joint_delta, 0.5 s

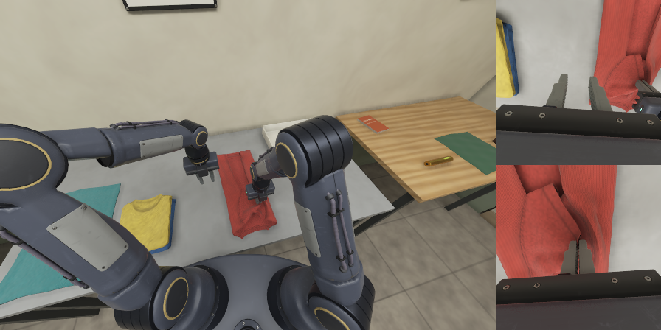R joints -47 50 -31 110 9 33 1, 403 -47 36, 0 1 -100, 27 -96 0, 2. L joints -3 21 14 106 -27 63 47, 417 159 181, 0 0 -100, 26 -96 0, 31. Torso joints 498. Base. Head 0 50. Camera 50 1 708, 64 0 -77, 0 -100 0

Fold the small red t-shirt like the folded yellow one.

R505498499501498500496519 B500500500 E500499
